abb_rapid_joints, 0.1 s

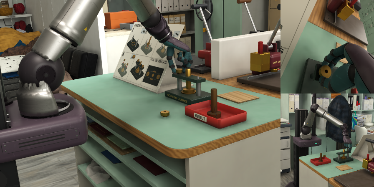R joints -2 40 39 89 -69 48 83, 601 234 106, -2 1 -100, 98 -18 -2, 21, tips 15 28 124, 24 64 125, 5 64 125, -10 42 57, -22 41 51. Torso joints 621. Camera -53 -908 382, 38 89 -27, 91 -41 -7
MoveAbsJ [-1.8,39.8,39.4,89.0,-69.2,48.3,83.4], vmax, fine, tool0;
g_MoveTo 21.0;
Set_thumb [14.5,28.2,123.9];
Set_index [23.6,64.3,125.2];
Set_middle [5.4,64.0,124.8];
Set_ring [-9.7,41.7,56.8];
Set_little [-21.8,41.4,51.4];
Set_torso [620.7];

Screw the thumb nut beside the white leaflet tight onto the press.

MoveAbsJ [-14.8,45.8,31.7,75.5,-62.8,73.7,109.4], vmax, fine, tool0;
g_MoveTo 6.1;
Set_thumb [17.5,53.2,114.9];
Set_index [22.2,50.4,121.1];
Set_middle [5.4,52.4,119.9];
Set_ring [-10.7,42.6,55.8];
Set_little [-21.1,40.7,52.0];
